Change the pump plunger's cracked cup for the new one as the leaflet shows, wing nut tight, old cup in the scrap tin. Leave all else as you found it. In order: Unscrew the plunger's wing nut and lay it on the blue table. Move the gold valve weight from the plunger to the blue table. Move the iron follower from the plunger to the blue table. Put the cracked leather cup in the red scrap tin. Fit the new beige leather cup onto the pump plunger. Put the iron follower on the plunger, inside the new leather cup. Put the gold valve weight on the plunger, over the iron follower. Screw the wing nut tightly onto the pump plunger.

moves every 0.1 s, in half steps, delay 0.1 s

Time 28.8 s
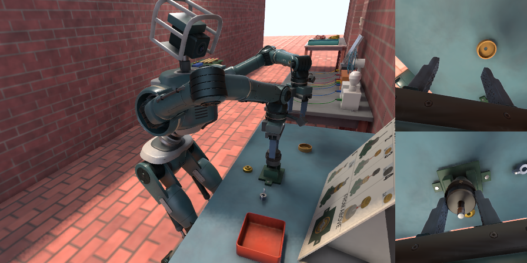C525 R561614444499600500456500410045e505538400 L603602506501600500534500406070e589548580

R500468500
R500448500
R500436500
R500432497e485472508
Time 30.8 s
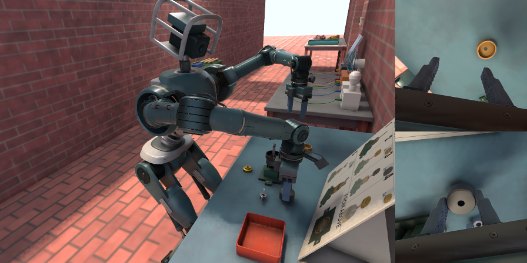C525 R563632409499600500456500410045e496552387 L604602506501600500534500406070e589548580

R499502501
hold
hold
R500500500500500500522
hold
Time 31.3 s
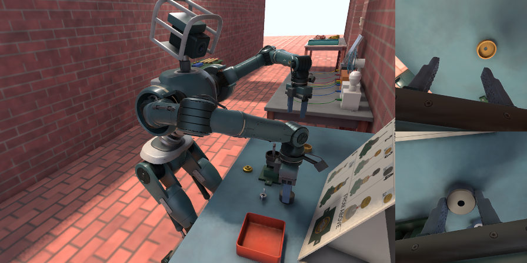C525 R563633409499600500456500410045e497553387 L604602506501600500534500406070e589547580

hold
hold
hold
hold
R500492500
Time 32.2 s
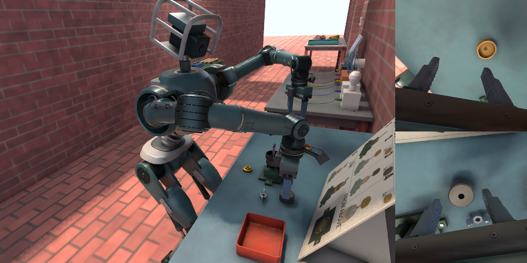C525 R563625409499600500456500410067e495550387 L604602506501600500534500406070e589548580

R500398503e486454512
R500404521e492454517
R498420550e502460521
R495450577e513466525
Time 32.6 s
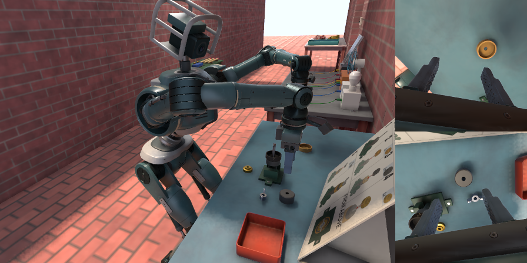C525 R563604412500600500456500410067e492541390 L603602506501600500534500406070e589548580

R493478597e523472529
R492496604e530480530
R494502605501500501500e534482534
R494518587
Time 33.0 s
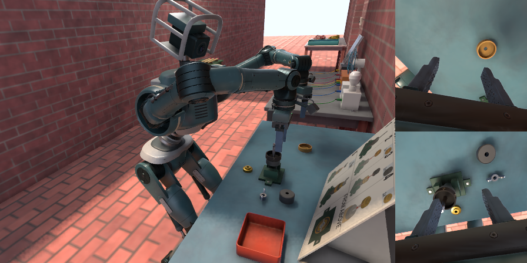C525 R562599433499600500456499410067e497535396 L604602506501600500534500406070e589548580

R495540553
R498558523
R500564506
R500558500
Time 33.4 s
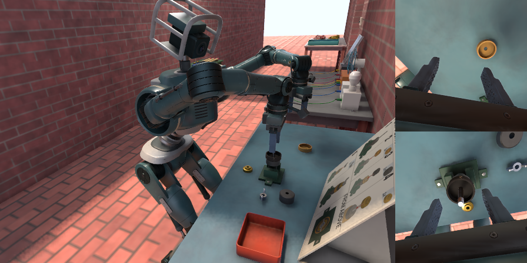C525 R561609443499600500456499410067e503536400 L604602506501600500534500406070e589548580

R499546499
R500530500e506506503
R500514500e503498503
R500502500
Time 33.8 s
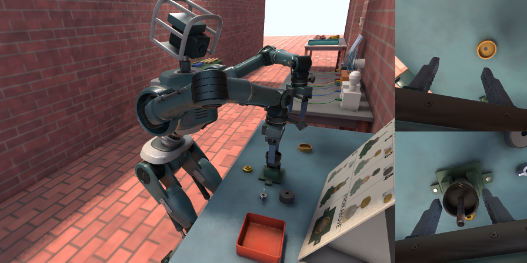C525 R561618443499600500456500410067e506540399 L604602506501600500534500406070e589548580

hold
hold
R500500500500500500497
R500500500500500500496
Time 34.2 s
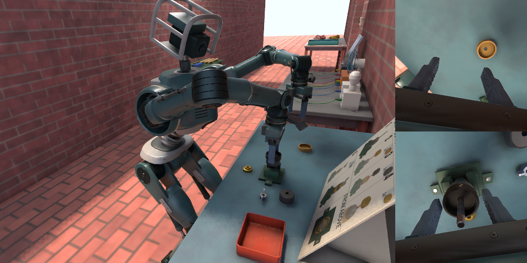C525 R561618443499600500456500410066e506539399 L604602506501600500534500406070e589547580

R500500500500500500497
hold
R500500500500500500497
hold
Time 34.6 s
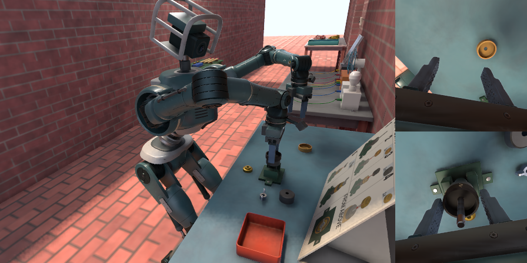C525 R561618443499600500456500410058e506539399 L604602506501600500534500406070e589547580

R500500500500500500497
hold
R500500500500500500497
hold
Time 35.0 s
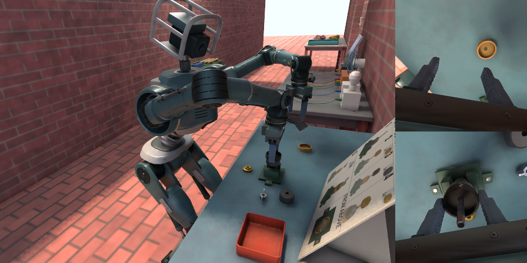C525 R561618443499600500456500410055e506539399 L604602506501600500534500406070e589547580

hold
R500500500500500500497
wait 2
R500490500 L503506494
R500474500 L503518484
R500458500 L507536471
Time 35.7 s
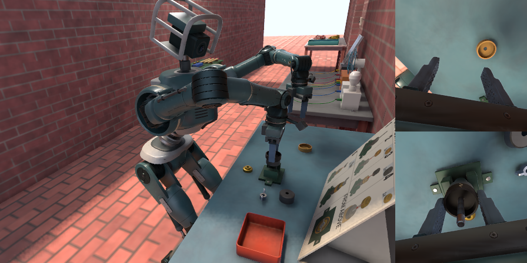C525 R561617444499600500456500410052e506539399 L604602505501600500534500406070e589547579

R500448500 L513554455
R501442499 L516566444
R501438499 L516568441
R493446481 L515558451
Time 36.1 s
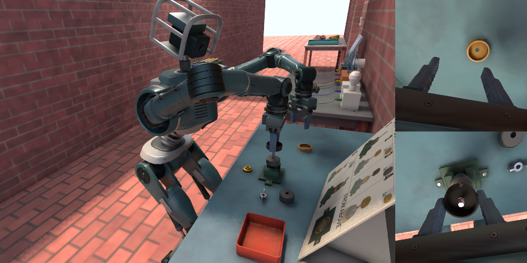C525 R561606443499600500456500410052e503535400 L606613496500600500534500406070e593550570

R482466448e458490478 L510542466
R472486423e444500463 L506524478
R467502408e438514455
R466516404e438522455
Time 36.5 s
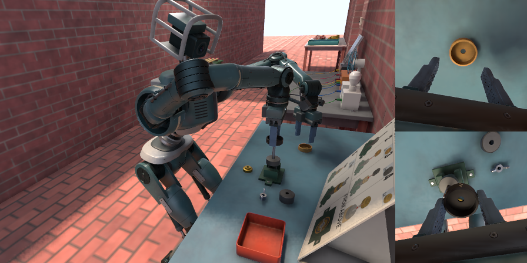C525 R559598436499600500456500410052e495533395 L608623488501600500534500406070e596554561

R466524404e440526459 L500500500
R466530404e442530463
R466536407e446534467
R467538408e448532471
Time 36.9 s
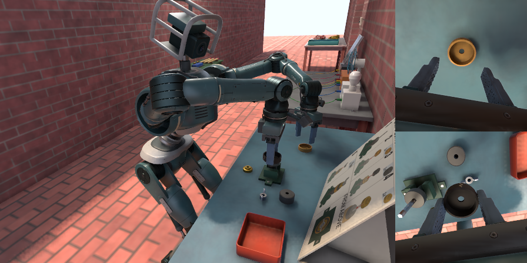C525 R550603412499600501456500410052e481539386 L609623488501600500534500406070e596554561

R467538408e451530477
R467538408
R469536407
R469536410
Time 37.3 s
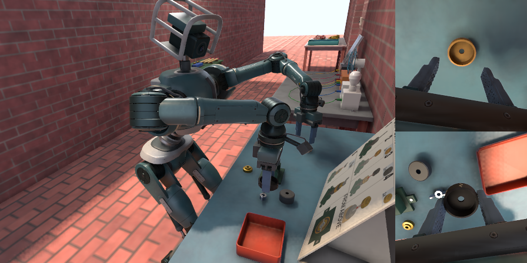C525 R542611392499600501456500410052e470547380 L609623488501600500534500406070e596554561

R469534415
R474528428
R482520448e486508498
R490512472
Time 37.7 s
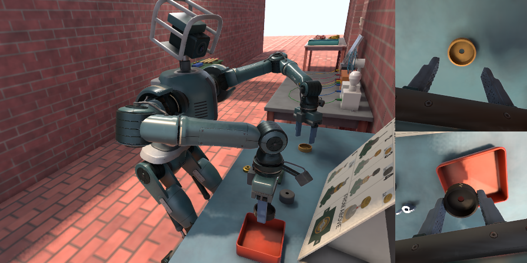C525 R536618375499600501456500410052e462553378 L609623488501600500534500406070e596554561

R497504489
hold
hold
hold
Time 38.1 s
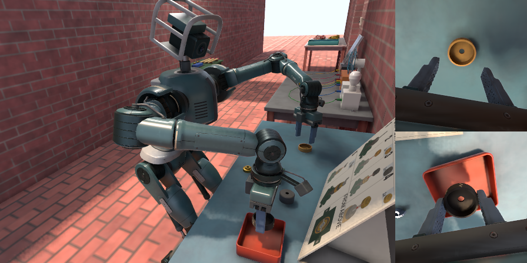C525 R534620370499600501456500410052e461553378 L609623488501600500534500406070e596554561

hold
hold
R500498503
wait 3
R496512499 L506512503e500498500
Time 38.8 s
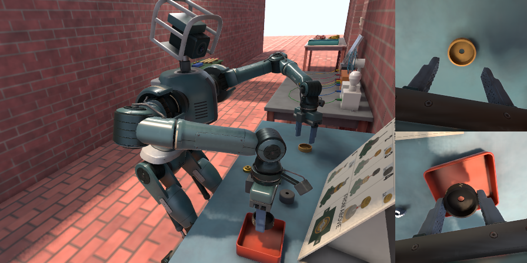C525 R534620370499600501456500410052e461553378 L609623488501600500534500406070e596554561

R490526496e491520495 L512526505
R490542496e490530493 L512538505
R491552498 L510546504
R497546500499500499500 L507544504
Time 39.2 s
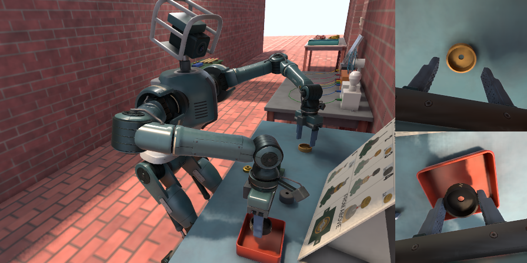C525 R532626370499600501456500410052e460557377 L610628488501600500534500406070e596555561

R500534500 L501534501
R500526500 L500518500
R500520500
hold
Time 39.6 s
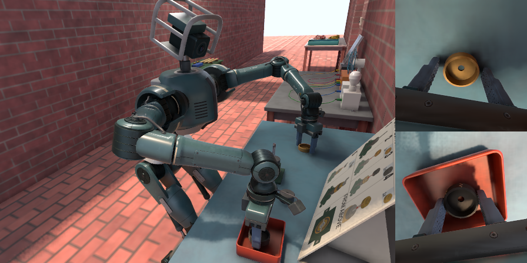C525 R532633370499600500456500410052e460560376 L611636489501600500534500406070e597559560

hold
R500500500
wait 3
R500500500500500500514 L500500500500500500497
L500500500500500500496
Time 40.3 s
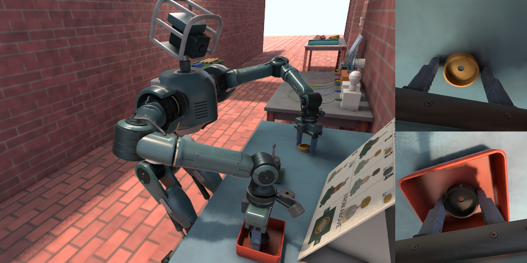C525 R532635370499600500456500410052e461560376 L611636489501600500534500406070e597559560

L500500500500500500497
hold
L500500500500500500497
hold
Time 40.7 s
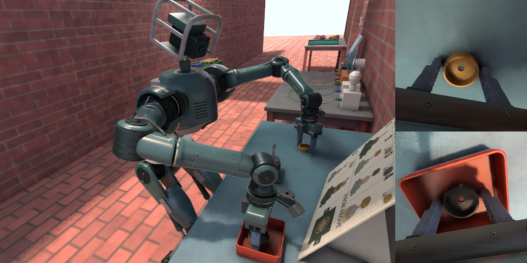C525 R532635370499600500456500410066e461560376 L611636489501600500534500406064e597559560

L500500500500500500497
hold
L500500500500500500497
hold
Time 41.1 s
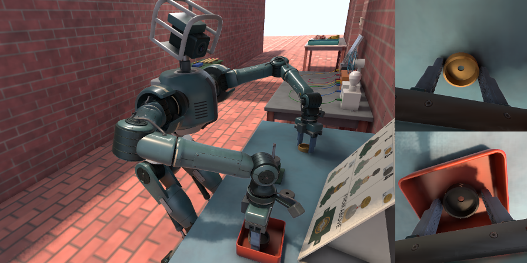C525 R532635370499600500456500410066e461560376 L611636489501600500534500406058e597559560

L500500500500500500497
hold
hold
L500500500500500500497
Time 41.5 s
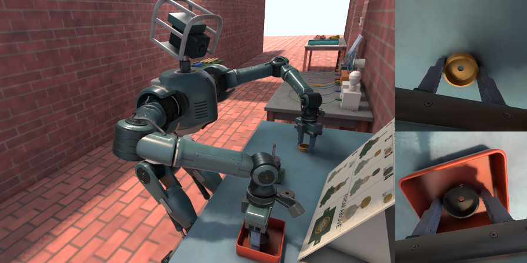C525 R532635370499600500456500410066e461560376 L611636489501600500534500406053e597559560

hold
hold
R500492500 L500492500
R500476500 L500476500
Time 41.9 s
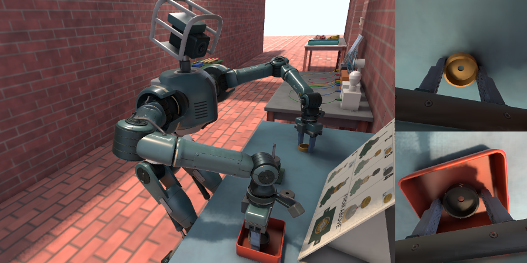C525 R532635370499600500456500410066e461560376 L611636489501600500534500406051e597559560

R500452500 L496452499
R500428500 L493428496
R510422507 L481418488
R529430518 L462420476e491458486
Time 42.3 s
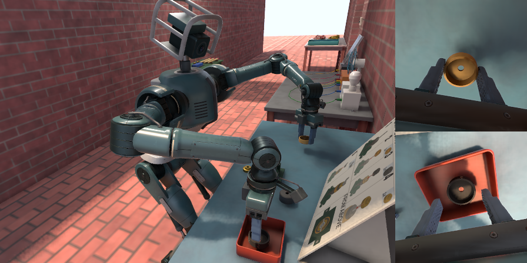C525 R532623370500600500456500410066e459558377 L610623488501600500534499406051e596555561

R550456532 L443430467e490456475
R566490541e568478511 L431442459e491462468
R564510539 L427450455e491466459
R548512527 L423450454
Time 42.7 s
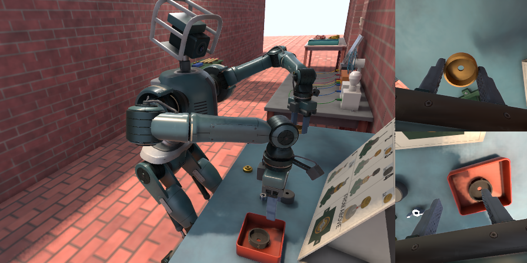C525 R544616377499600500456500410066e468552379 L597608480501600500534499406051e594546557

R526508516 L421452453
R510502507 L421458453501500501500
L420468452
R500500500 L417478449e479472437
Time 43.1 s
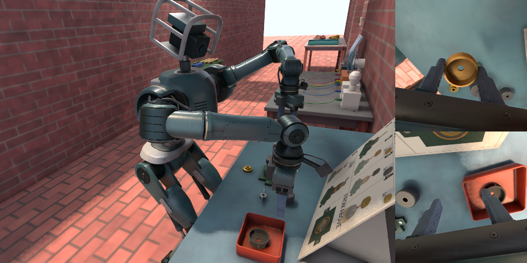C525 R549617380499600500456500410066e476552380 L579598470501600500534500406051e591539546

L417488449e476474435
L420496452e474482436
L436506461
L461512475
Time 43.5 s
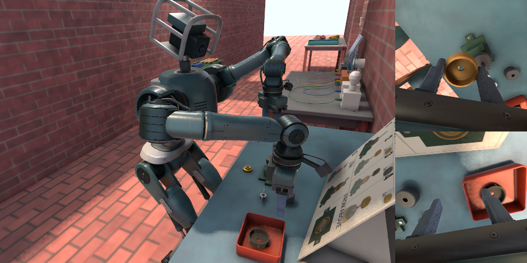C525 R549617380499600500456500410066e476552380 L561596459501600500534500406051e586533531

L480512487
L493508496
hold
hold
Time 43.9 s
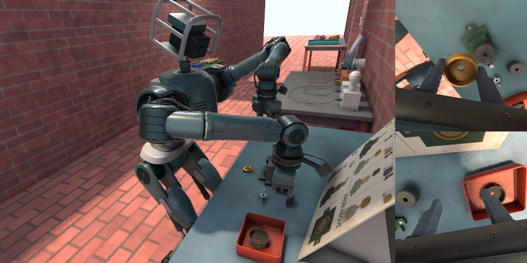C525 R549617380499600500456500410066e476552380 L557598456501600500534500406051e584533526

hold
hold
hold
R499500499
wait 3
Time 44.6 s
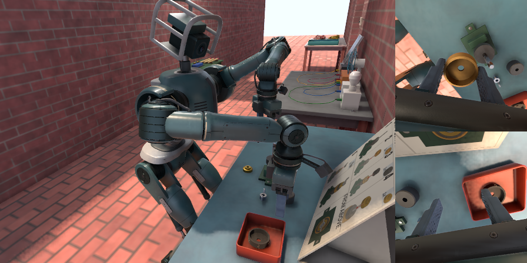C525 R549617380499600500456500410066e475552380 L557599456501600500534500406051e584533526

L506500487
L513500471
L518502459
L521502457
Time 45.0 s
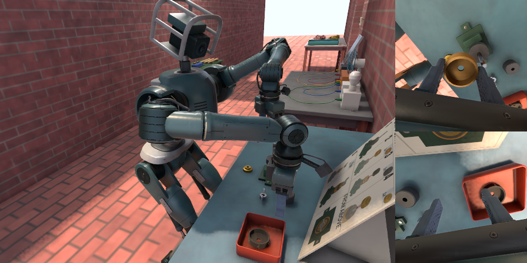C525 R549617380499600500456500410066e475552380 L559599452501600500534500406051e584534524

L519504458
L517508464
L510512480
L503516494
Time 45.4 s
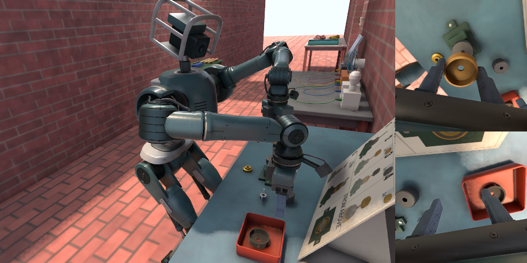C525 R549617380499600500456500410066e475552380 L563600444501600500534500406051e582537517

L500520500
L500524500
L500536500
L500546500e505514494
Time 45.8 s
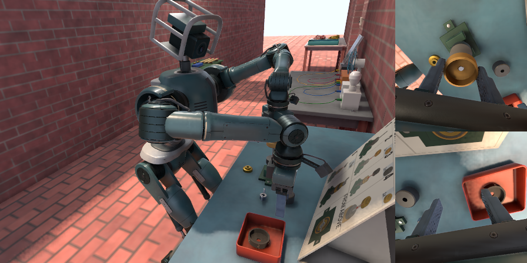C525 R549617380499600500456500410066e475552380 L563605443501600500534500406051e583539516

L500548500e504514493
L500544500
L500534500
L500522500
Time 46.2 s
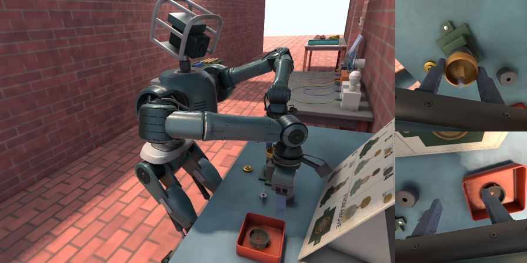C525 R549617380499600500456500410066e475552380 L563614443501600500534500406051e584543514

L500510500
hold
hold
L500500500500500500518
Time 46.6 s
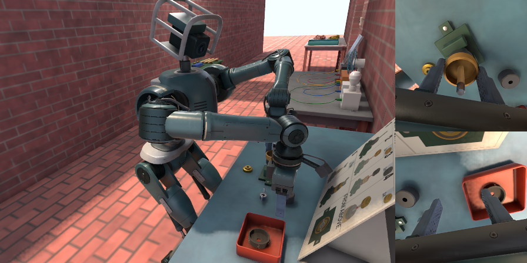C525 R549617380499600500456500410066e475552380 L563617443501600500534500406051e584544514

hold
hold
hold
L500492500
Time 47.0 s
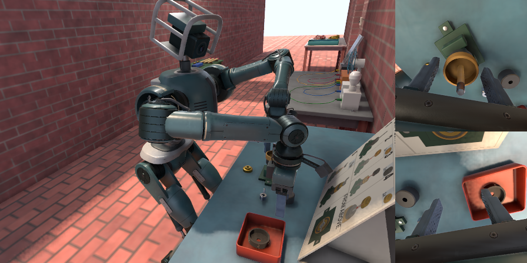C525 R549617380499600500456500410066e475552380 L563617443501600500534500406069e584544514

L500476500
L500454500
L500430500
L503416506
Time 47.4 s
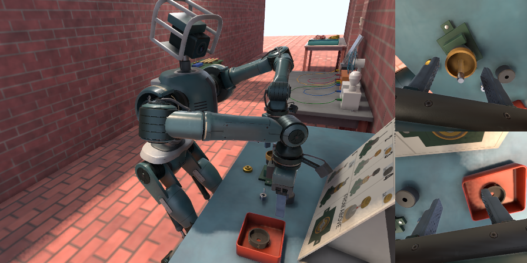C525 R549617380499600500456500410066e475552380 L563610443501600500534500406069e584542515

L508410515
R503502506 L519430536e502466542
R509504517 L536464565e519480568
R517504535 L547490583e528496585
